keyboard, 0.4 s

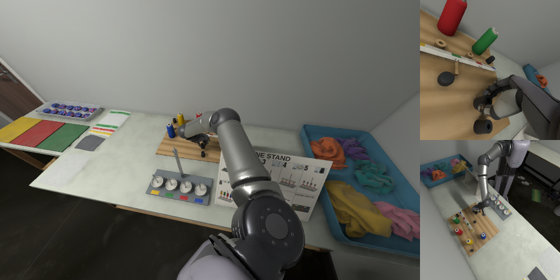R -44 655 539, 0 100 1, 84 0 54, 17, tips 13 25 105, 20 54 105, 5 55 105, -8 35 48. Base. Head -45 49. Camera 715, 0 75 66, 100 0 0

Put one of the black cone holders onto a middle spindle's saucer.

> a61 r61 s32 q11 x15 thumb 0 1 -1 index 0 -1 -1
